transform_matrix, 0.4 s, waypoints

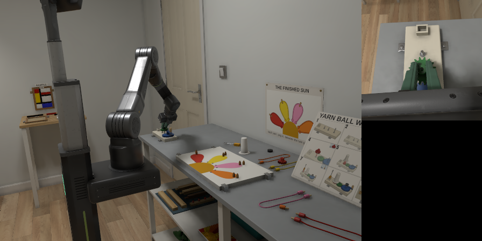R 455 551 76, -4 64 -77, 100 6 -1, 14. Base. Camera -235 -1289 551, 39 89 -22, 91 -41 -6
matrix: -0.038 0.998 -0.041 0.455 0.766 0.056 0.641 0.551 0.642 -0.007 -0.767 0.076; gripper: 0.014
base: 0.000 0.000 0.000

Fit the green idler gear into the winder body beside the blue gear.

matrix: -0.038 0.998 -0.041 0.455 0.766 0.056 0.641 0.551 0.642 -0.007 -0.767 0.072; gripper: 0.000
